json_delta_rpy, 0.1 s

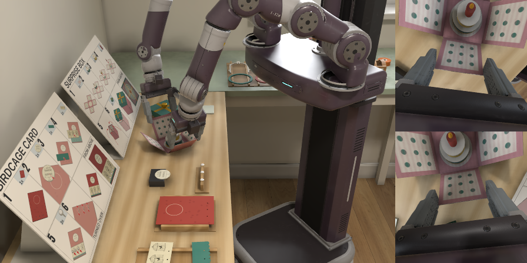R 446 -208 863, 2 35 -94, 100 0 2, 81. L 448 -41 863, 0 -36 -93, -100 1 0, 81. Base. Camera 947 994 1592, -40 -75 -52, -88 48 -3

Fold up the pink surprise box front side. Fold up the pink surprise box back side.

{"right": {"position": {"x": 0.7, "y": 8.2, "z": 4.8}, "rotation": {"roll": 3.2, "pitch": 0.1, "yaw": -0.2}, "grip": 0.81}, "left": {"position": {"x": 0.3, "y": -8.5, "z": 3.6}, "rotation": {"roll": -3.3, "pitch": 0.0, "yaw": 0.1}, "grip": 0.81}}
